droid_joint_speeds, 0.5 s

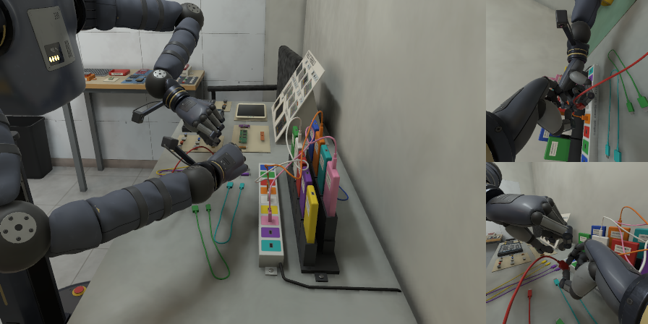R joints 28 33 -58 95 115 -24 -36, 455 49 857, -17 78 -60, 71 52 47, 4, tips 17 33 106, 19 60 108, 6 45 62, -10 43 56, -22 42 51. L joints 82 42 -124 133 -17 -59 69, 443 53 902, 61 -2 -79, -42 84 -35, 8, tips 17 -30 106, 18 -64 108, 6 -43 74, -10 -40 66, -22 -39 59. Torso joints 705. Base. Camera 536 -781 1265, -3 90 -44, 100 4 1

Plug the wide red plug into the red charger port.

[-0.01, 0.00, 0.00, -0.01, 0.00, 0.00, -0.01, 1.00, 0.000, 0.000, 0.000, 0.000, 0.000, 0.000, 0.000, 0.000, 0.000, 0.000, 0.000, 0.000, 0.000, 0.000, 0.000, -0.13, -0.12, 0.00, -0.12, -0.09, -0.10, 0.04, 0.96, 0.000, -0.001, 0.000, 0.001, 0.003, 0.001, 0.000, 0.000, 0.003, -0.002, 0.000, 0.000, 0.000, 0.000, 0.000, 0.002, 0.000, 0.000, 0.000]
